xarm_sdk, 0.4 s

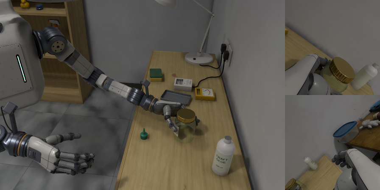R 464 88 157, 9 95 -29, 100 -9 1, 82, tips 15 -2 124, 21 95 125, 4 95 125, -12 96 121, -28 95 107. L 493 464 61, 94 -17 -31, -19 -98 -3, 78, tips 15 -7 124, 22 -102 126, 4 -98 126, -12 -97 122, -28 -103 103. Camera 951 -73 642, -67 50 -55, 60 80 0
right.set_servo_cartesian([464.4, 88.3, 157.2, 178.1, -73.2, 86.9])
right.set_gripper_position(724)
right.move_thumb(14.6, -1.7, 124.1)
right.move_index(20.6, 94.7, 125.1)
right.move_middle(4.1, 95.5, 125.3)
right.move_ring(-12.5, 95.6, 121.4)
right.move_little(-27.7, 95.1, 107.0)
left.set_servo_cartesian([492.5, 463.5, 60.5, -174.3, -71.8, -16.4])
left.set_gripper_position(690)
left.move_thumb(15.4, -6.7, 124.3)
left.move_index(21.6, -101.6, 125.6)
left.move_middle(4.2, -97.5, 125.9)
left.move_ring(-12.4, -96.8, 122.0)
left.move_little(-28.2, -102.9, 103.1)

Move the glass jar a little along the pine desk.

right.set_servo_cartesian([464.6, 88.2, 157.3, 178.0, -73.2, 86.9])
right.set_gripper_position(720)
right.move_thumb(14.8, -1.4, 124.7)
right.move_index(20.6, 94.9, 125.1)
right.move_middle(4.1, 95.4, 124.6)
right.move_ring(-12.5, 95.7, 121.4)
right.move_little(-27.9, 96.8, 106.7)
left.set_servo_cartesian([492.6, 463.2, 60.5, -174.5, -71.9, -16.1])
left.set_gripper_position(850)
left.move_thumb(15.4, 12.6, 122.9)
left.move_index(20.8, -105.7, 123.9)
left.move_middle(4.2, -107.1, 125.8)
left.move_ring(-12.3, -106.4, 122.0)
left.move_little(-28.2, -103.9, 102.1)
